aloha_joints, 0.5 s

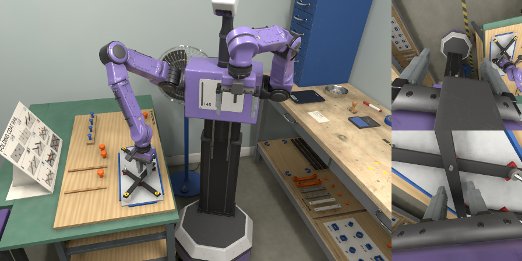R joints 142 40 -3 134 80 33 66, 330 -309 68, 0 0 -100, -22 -98 0, 38. L joints 152 -2 32 56 29 -122 70, 520 76 529, 0 0 -100, 0 -100 0, 94. Torso joints 821. Base. Camera 1370 91 1001, -83 -14 -54, -17 99 2
[2.652, -0.031, 0.562, 0.980, 0.503, -2.131, 1.219, 1.00, 2.479, 0.701, -0.056, 2.338, 1.394, 0.571, 1.159, 0.41, 0.821, 0.000, 0.000, 0.000]

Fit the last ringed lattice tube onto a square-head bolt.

[2.648, -0.033, 0.562, 0.978, 0.502, -2.129, 1.217, 1.00, 2.626, 0.696, -0.093, 2.383, 1.536, 0.625, 1.008, 0.41, 0.821, 0.000, 0.000, -0.001]
